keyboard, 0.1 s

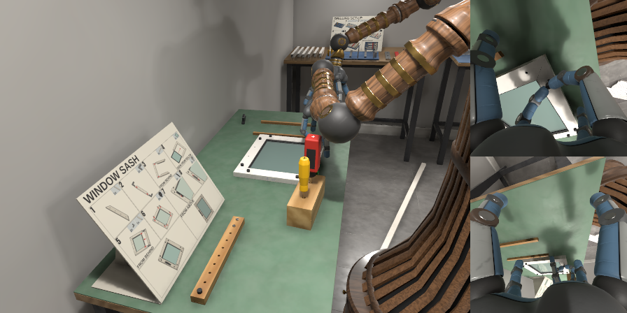R 401 574 1581, -19 94 -29, 21 -25 -95, 195, tips 0 -109 179, 110 0 179, 0 110 179, -110 0 179. L 301 615 1282, 1 100 0, 100 -1 2, 7, tips 0 13 162, 121 0 174, 0 -13 162, -121 0 174. Base. Camera 653, -3 46 89, 100 6 0

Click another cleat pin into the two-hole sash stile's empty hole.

L> f2 x7
